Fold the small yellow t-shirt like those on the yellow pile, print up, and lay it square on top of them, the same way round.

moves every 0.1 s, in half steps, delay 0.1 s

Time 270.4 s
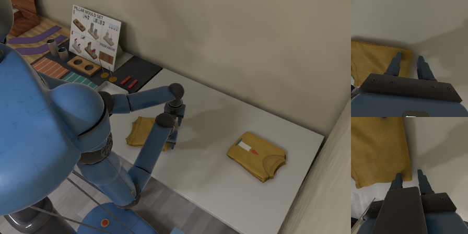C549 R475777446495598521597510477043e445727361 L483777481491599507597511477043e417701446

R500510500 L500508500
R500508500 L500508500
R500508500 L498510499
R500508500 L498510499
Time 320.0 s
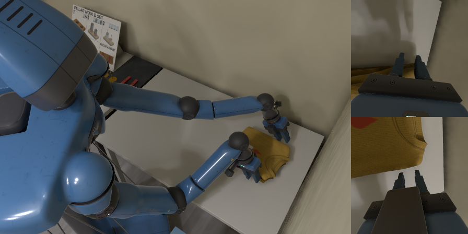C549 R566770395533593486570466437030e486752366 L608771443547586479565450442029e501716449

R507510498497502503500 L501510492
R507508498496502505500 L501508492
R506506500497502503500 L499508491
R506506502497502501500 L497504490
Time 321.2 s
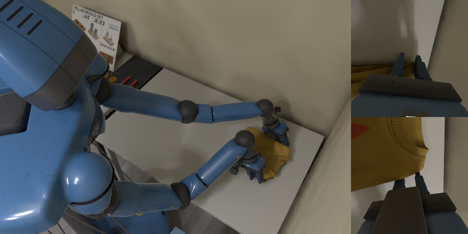C549 R569774396529594481570466437030e489748368 L607774438547586479565450442029e499720447

R501498503 L495500496
R501498503 L493500495
R501500503 L494500493
R501500503500500500500 L494500493
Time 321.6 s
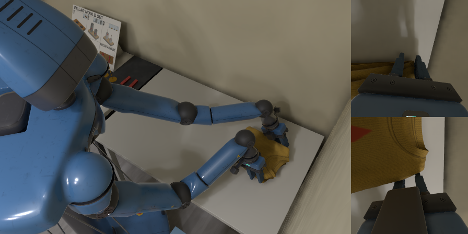C549 R570774397529594481570466437030e490748369 L606774437547586479565450442029e498722446

R503498503 L495502491
L495502491
hold
L495502491
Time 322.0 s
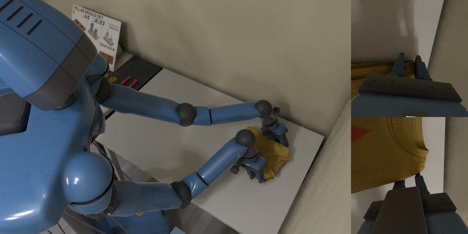C549 R570774397528594480570466437030e490747369 L606773437548585479564450442029e498723446

hold
hold
R503498503 L497502492
R501498503 L498502495
R498498499 L501502498
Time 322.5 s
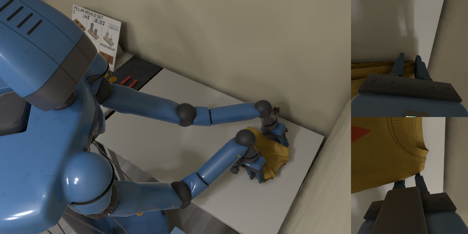C549 R570774397528594480570466438030e490747369 L606773437548585479564450442029e498723446

R497498497 L505502504
R494498493 L509500510
R492500493503500499500 L510498513
R492498493 L510496513
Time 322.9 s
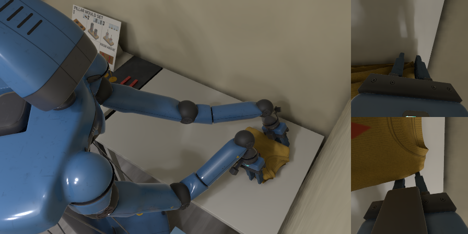C549 R569773396529594481570466437030e489748368 L607774438547586479564450442029e499720446

R492496493503498499500 L508494512
R491492494503498497500 L506492511
R491488496504498495500 L505486510
R492482499505498493500 L500482511
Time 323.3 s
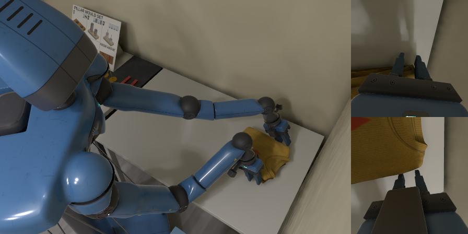C549 R567772394531594484570466437030e487751367 L609773441547586479565450442029e502715448

R491480501507498494511 L498480510500500500511
R490476505509496493500 L496476511
R491472507510494491523 L492472510500500500524
R488468508510494491500 L489470511
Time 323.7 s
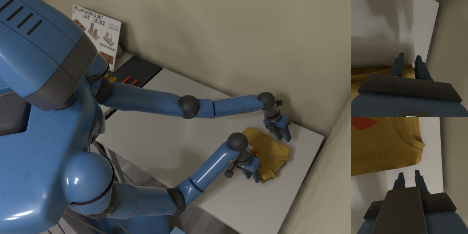C549 R565767395537593490570466437030e485753365 L608768443547586479565450442039e501715449

R487466510510494491536 L489466513500500500520
R487466512511496489500 L489464513
R487466512513496490522 L487466512500500500513
R487466510512494492500 L487466510
